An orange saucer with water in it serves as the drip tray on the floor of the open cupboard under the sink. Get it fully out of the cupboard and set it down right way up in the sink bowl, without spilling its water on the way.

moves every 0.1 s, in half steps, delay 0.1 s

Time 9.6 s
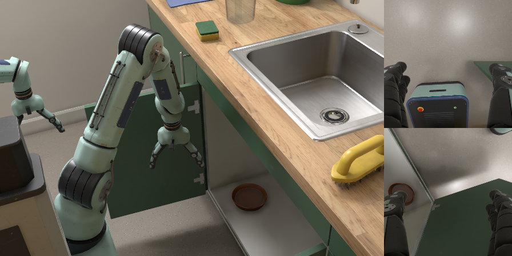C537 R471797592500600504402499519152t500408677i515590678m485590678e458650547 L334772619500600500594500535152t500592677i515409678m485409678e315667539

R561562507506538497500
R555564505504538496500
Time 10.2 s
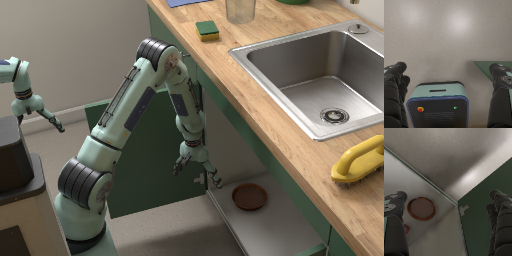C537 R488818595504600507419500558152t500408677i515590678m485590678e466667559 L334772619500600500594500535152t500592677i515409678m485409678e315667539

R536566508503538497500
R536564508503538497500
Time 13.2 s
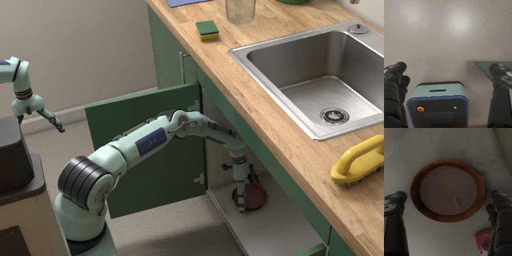C537 R537864617519598492537500593152t500408677i515590678m485590678e468743578 L334772619500600500594500535152t500592677i515409678m485409678e315667539

R504520498
R503510500
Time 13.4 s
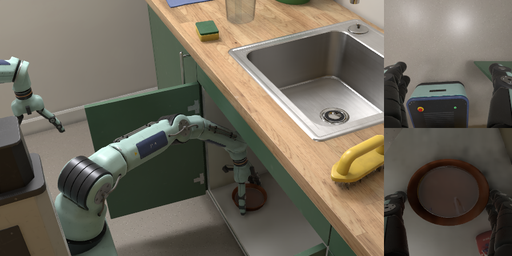C537 R537866617519598492537500593152t500408677i515590678m485590678e469745577 L334772619500600500594500535152t500592677i515409678m485409678e315667539

hold
hold
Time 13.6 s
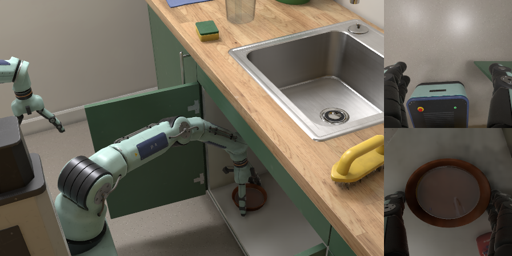C537 R538867617519598493537500593152t500408677i515590678m485590678e469746577 L334772619500600500594500535152t500592677i515409678m485409678e315667539

hold
Rt500503500i500497500m500497500
Rt500505500i500495500m500495500
hold
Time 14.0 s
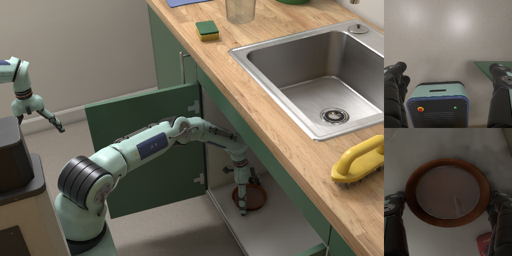C537 R538867617519598493537500593151t500412677i515586678m485586678e469746577 L334772619500600500594500535152t500592677i515409678m485409678e315667539

Rt500504500i500496500m500496500
Rt500504500i500496500m500496500
Ri500496500m500496500
Rt500498500i500496500m500496500
Ri500496500m500501500
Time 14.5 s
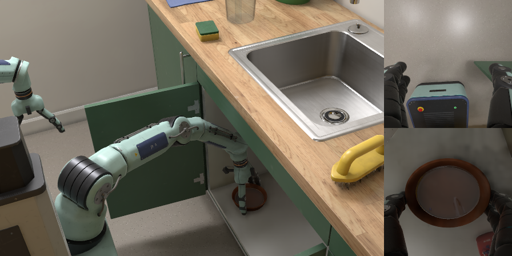C537 R538867617519598493537500593146t500413677i515580678m485582678e469746577 L334772619500600500594500535152t500592677i515409678m485409678e315667539

Rt500501500i500501500m500500501
Rt500511502i500497501m500494501
Rt500519504i500488503m500486503
Rt500522504i500480504m500482503
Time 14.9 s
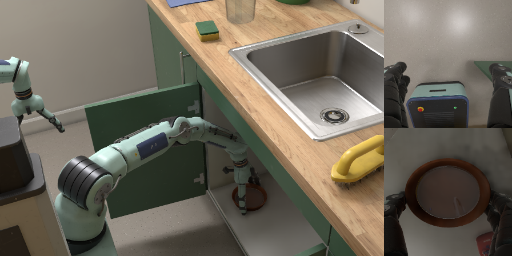C537 R538867617519598493537500593142t500417677i515581678m485581678e469746577 L334772619500600500594500535152t500592677i515409678m485409678e315667539

R500498500
R500494500t500521504i500481503m500482503
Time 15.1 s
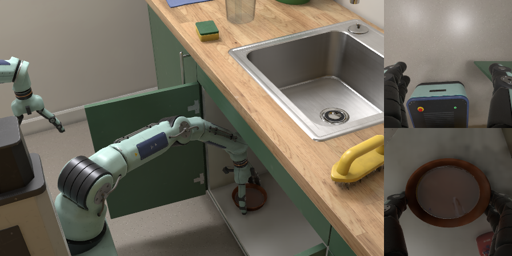C537 R538867617519598493537500593140t500418677i515580678m485581678e469746577 L334772619500600500594500535152t500592677i515409678m485409678e315667539

R500484500
R500472500
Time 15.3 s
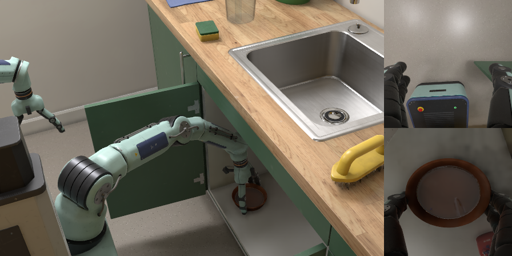C537 R537866617519598493537500593139t500417677i515579678m485580678e469745577 L334772619500600500594500535152t500592677i515409678m485409678e315668539

R500462503500500500500
R500460503
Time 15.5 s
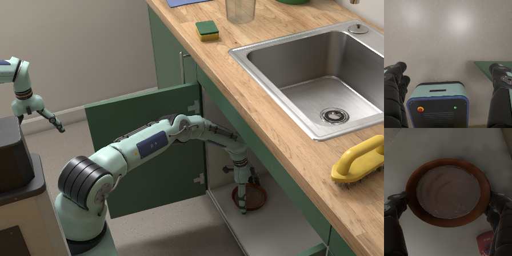C537 R537864617519598493537500593139t500417677i515578678m485580678e469741578 L334772619500600500594500535152t500592677i515409678m485409678e315667539

R499462501
R501470501
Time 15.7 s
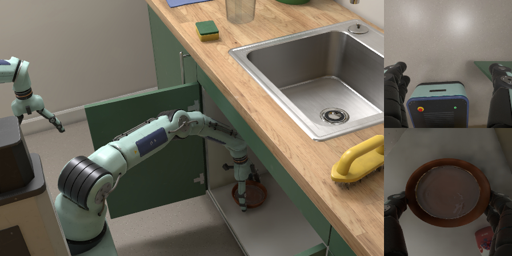C537 R537861617519598493537500593139t500417677i515578678m485580678e469737579 L334772619500600500594500535152t500592677i515409678m485409678e315667539

R500480500
hold
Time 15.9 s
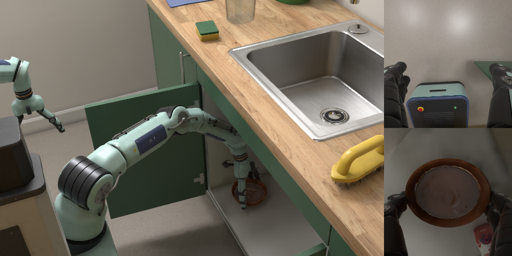C537 R538858617519598493537500593139t500417677i515578678m485580678e469736579 L334772619500600500594500535152t500592677i515409678m485409678e315667539

hold
hold
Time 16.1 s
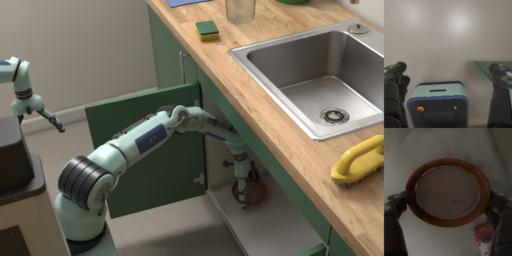C537 R537858617519598493537500593139t500417677i515578678m485580678e469736579 L334772619500600500594500535152t500592677i515409678m485409678e315667539

hold
R493496496
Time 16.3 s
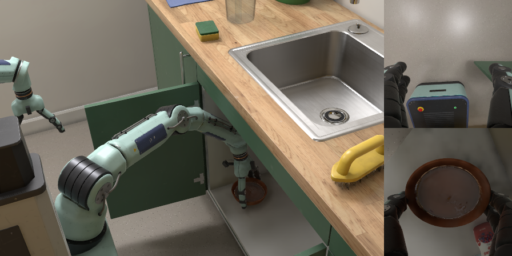C537 R537858617519598492537500593139t500417677i515578678m485580678e469736579 L334772619500600500594500535152t500592677i515409678m485409678e315667539

R481496491
R462496485
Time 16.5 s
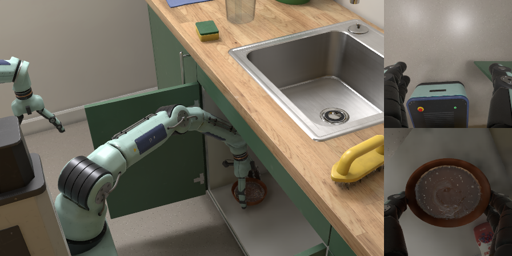C537 R536859616519598492537500593139t500417677i515578678m485580678e468734580 L334772619500600500594500535152t500592677i515409678m485409678e315667539

R447496478
R432492471
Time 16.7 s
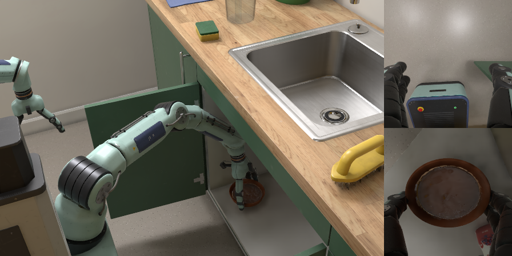C537 R532859615519598493537500593139t500417677i515578678m485580678e465729582 L334772619500600500594500535152t500592677i515409678m485409678e315667539

R422488467
R412480463
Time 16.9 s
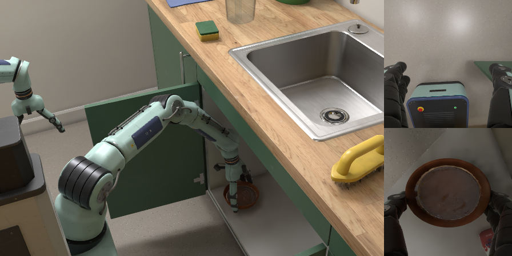C537 R524859611519598493537500593139t500417677i515578678m485580678e461722584 L334772619500600500594500535152t500592677i515409678m485409678e315668539

R406472460
R406460458
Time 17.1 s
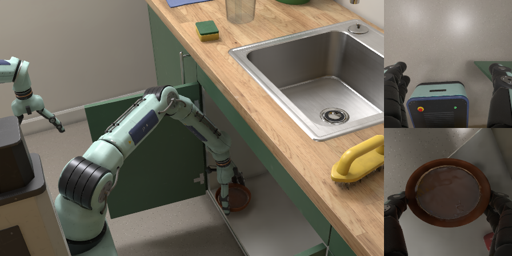C537 R515857607519598493537499593139t500417677i515578678m485580678e457714586 L334772619500600500594500535152t500592677i515409678m485409678e315668539

R408452459
R409446460
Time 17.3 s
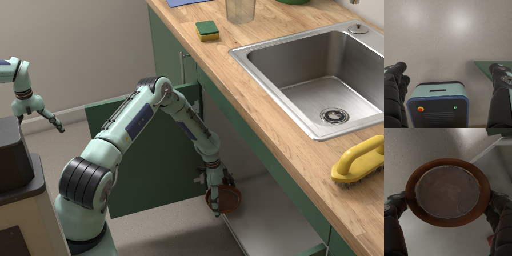C537 R505853603519598493537499593139t500417677i515578678m485580678e452705587 L334772619500600500594500535152t500592677i515409678m485409678e315668539

R413442461
R418434463
